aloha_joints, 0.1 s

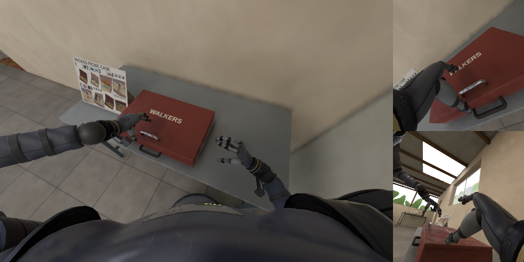R joints -28 20 -2 108 141 -60 -102, 331 -108 219, 35 90 -25, 35 12 93, 96, tips 15 -12 123, 24 106 124, 6 106 125, -10 40 66, -21 39 60. L joints 81 74 -112 127 23 -33 64, 461 234 208, 16 -8 -98, -89 42 -18, 96, tips 15 12 123, 24 -106 124, 7 -106 125, -10 -41 66, -22 -39 60. Torso joints 830. Base. Head -3 58. Camera 119 -3 726, 53 -3 -85, -5 -100 0
[1.421, 1.293, -1.963, 2.219, 0.398, -0.583, 1.110, 1.00, 0.015, 0.012, 0.123, 0.024, -0.106, 0.124, 0.007, -0.106, 0.125, -0.010, -0.041, 0.066, -0.022, -0.039, 0.060, -0.488, 0.353, -0.032, 1.881, 2.456, -1.041, -1.775, 1.00, 0.015, -0.012, 0.123, 0.024, 0.106, 0.124, 0.006, 0.106, 0.125, -0.010, 0.040, 0.066, -0.021, 0.039, 0.060, 0.830, 0.000, 0.000, 0.000, -0.053, 1.013]

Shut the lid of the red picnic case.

[1.504, 1.350, -1.988, 2.237, 0.543, -0.577, 0.978, 1.00, 0.015, 0.012, 0.123, 0.024, -0.106, 0.125, 0.006, -0.107, 0.125, -0.010, -0.041, 0.066, -0.021, -0.039, 0.059, -0.506, 0.367, -0.007, 1.896, 2.472, -1.051, -1.765, 1.00, 0.015, -0.012, 0.123, 0.024, 0.106, 0.124, 0.006, 0.106, 0.125, -0.010, 0.040, 0.065, -0.021, 0.039, 0.060, 0.830, 0.000, 0.000, 0.000, -0.053, 1.011]
